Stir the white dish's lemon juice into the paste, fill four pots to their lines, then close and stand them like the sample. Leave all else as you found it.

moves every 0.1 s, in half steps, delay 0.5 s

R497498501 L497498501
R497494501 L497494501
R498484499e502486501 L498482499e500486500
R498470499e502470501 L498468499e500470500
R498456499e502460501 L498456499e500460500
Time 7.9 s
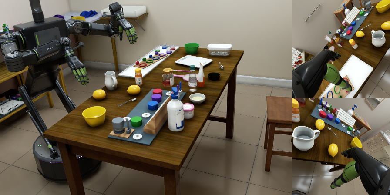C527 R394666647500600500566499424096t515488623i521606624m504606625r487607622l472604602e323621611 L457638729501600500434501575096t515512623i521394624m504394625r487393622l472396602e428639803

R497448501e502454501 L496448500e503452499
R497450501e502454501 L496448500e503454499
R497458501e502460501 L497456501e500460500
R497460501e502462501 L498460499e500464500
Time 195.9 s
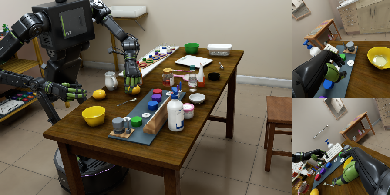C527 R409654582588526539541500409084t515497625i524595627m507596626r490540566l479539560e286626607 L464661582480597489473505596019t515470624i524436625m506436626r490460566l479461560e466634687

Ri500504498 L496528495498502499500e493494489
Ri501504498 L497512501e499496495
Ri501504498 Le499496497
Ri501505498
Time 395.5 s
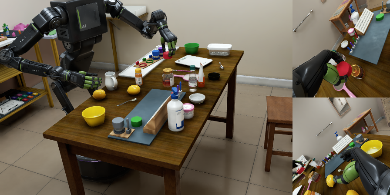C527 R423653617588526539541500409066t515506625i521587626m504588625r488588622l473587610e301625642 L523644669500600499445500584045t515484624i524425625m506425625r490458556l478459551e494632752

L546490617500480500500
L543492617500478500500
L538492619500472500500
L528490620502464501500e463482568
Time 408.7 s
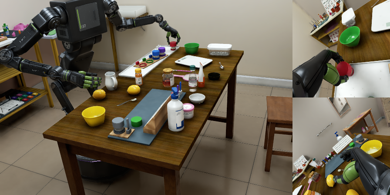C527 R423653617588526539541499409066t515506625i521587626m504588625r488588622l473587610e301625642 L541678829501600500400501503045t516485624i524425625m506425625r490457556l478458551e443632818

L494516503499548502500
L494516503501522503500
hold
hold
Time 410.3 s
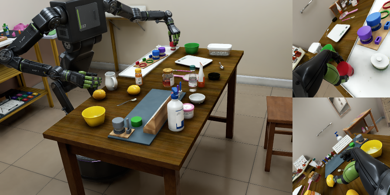C527 R423653617588526539541500409066t515506625i521587626m504588625r488588622l473587610e301625642 L541679829500600500456500590045t517485624i524425625m506426625r490457556l478458551e471617816

hold
hold
hold
hold
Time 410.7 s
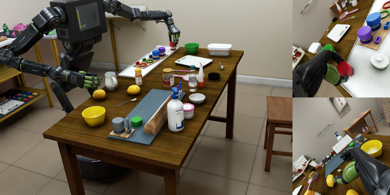C527 R423653617588526539541499409066t515506625i521587626m504588625r488588622l473587610e301625642 L541679829500600500456500590045t517485624i524425625m506426625r490457556l478458551e471617816

hold
hold
hold
hold
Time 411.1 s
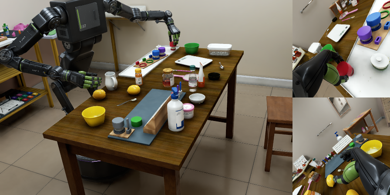C527 R423653617588526539541499409066t515506625i521587626m504588625r488588622l473587610e301625642 L541679829500600500456500590045t516485624i524425625m506426625r490457556l478458551e471617816

hold
hold
hold
hold
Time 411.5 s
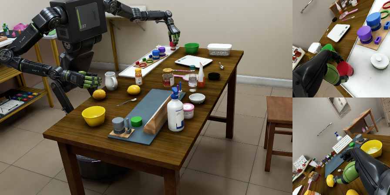C527 R423653617588526539541499409066t515506625i521587626m504588625r488588622l473587610e301625642 L541679829500600500456500590045t516485624i524425625m506426625r490457556l478458551e471617816

hold
hold
L495504501
L495492501
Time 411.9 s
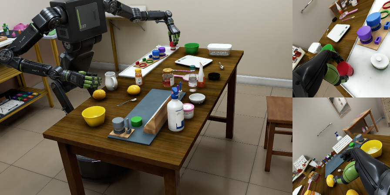C527 R423653617588526539541499409066t515506625i521587626m504588625r488588622l473587610e301625642 L540679829500600500456500590045t516485624i524425625m506426625r490457556l478458551e471617816

L498474492500500500500
L499454474
L495446449500498500500
L492448426500496500500
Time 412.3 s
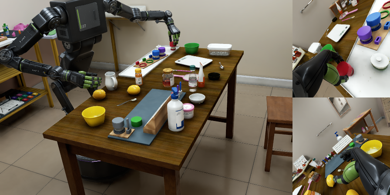C527 R423653617588526539541499409066t515506625i521587626m504588625r488588622l473587610e301625642 L540678829500600500456500590045t516485624i524425625m506426625r490457556l478458551e471617816

L492452403500494500500
L492456389498492499500t504462489i497520496m499519494
L492458382498492499500
R504496498 L490462381499492502500
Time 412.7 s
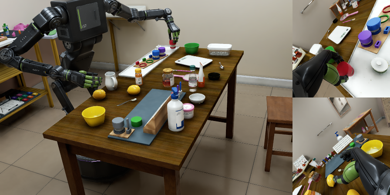C527 R423653617588526539541499409066t515506625i521587626m504588625r488588622l473587610e301625642 L540673826500600500455500589045t515485624i524425625m506425625r490457556l478458551e466617819

R513482498500498500500 L487464379499492502500
R526464499501494498500 L484464380498490499500e494504499
R544440500501490498500 L479468381498488499500
R557420501501488498500 L474472381499486502500
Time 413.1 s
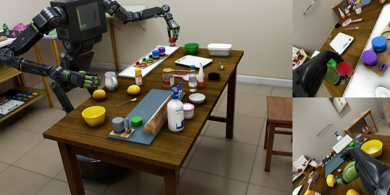C527 R423653617588526539541499409066t515506625i521587626m504588625r488588622l473587610e301625642 L538663805500600500451500587045t516485624i524425625m506426625r490457556l478458551e456622821

R569410501502486497500 L474474381499484502500
R579408504502484497500 L473474383500484500500
R588422512502480497500 L469476382500482500500
R596440521502476497500 L463476384498480499500
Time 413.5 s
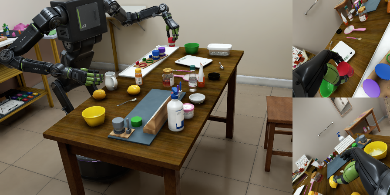C527 R426649617588525541542499409066t515506625i521587626m504588625r488588622l473587610e302626640 L535656783500600500446500584045t516485624i524425626m505426625r490457556l478458551e454624820

R603464534503474495500 L457474387497478501500
R605482547505470496500 L455474391499476502500
R592492553505470496500 L457478406499478502500
R576496553505472496500 L461482420498480499500
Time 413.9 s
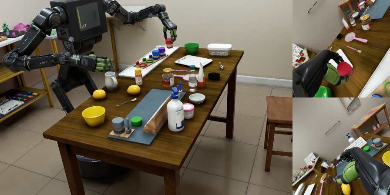C527 R440631619584523550551500414066t515506625i521587626m504588625r488588622l473587610e313627628 L530651758500600501437499578045t516485624i524425626m505426625r490457556l478458551e458624819

R567498555505474496500 L460482426497482501500e561510438
R565500559505472496500 L459482423499482502500t502462489e555546409
R565502563505470496500 L459480419499482502500e548560385
R566510561505466496500 L457478410500480500500
